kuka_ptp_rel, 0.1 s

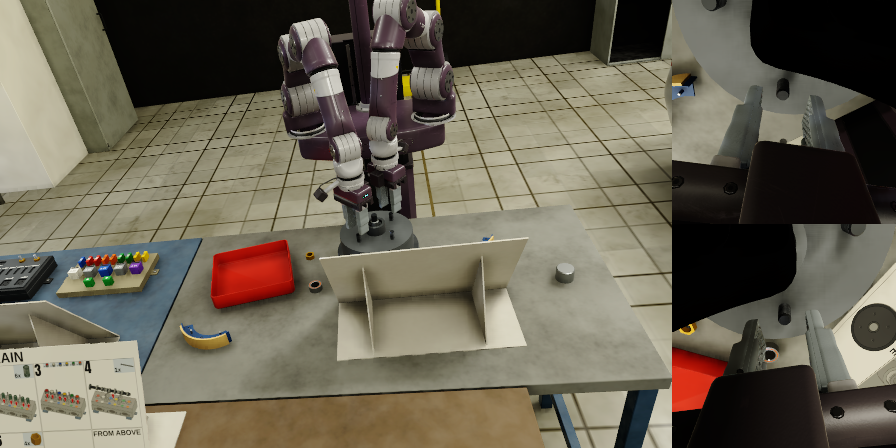R joints -23 24 33 93 0 30 -112, 413 -40 1015, 0 0 -100, 70 71 0, 36. L joints -29 17 30 115 0 17 -15, 324 45 1015, 0 0 -100, -70 -72 0, 36. Torso joints 829. Base. Camera 1538 94 1773, -82 -14 -55, -7 99 -15

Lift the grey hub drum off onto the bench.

R: PTP_REL {A1 -0.18, A2 0.94, A3 0.44, A4 -0.38, A5 -0.01, A6 -1.04, A7 0.18}
L: PTP_REL {A1 -0.09, A2 0.98, A3 0.65, A4 -0.43, A5 -0.06, A6 -1.24, A7 0.15}
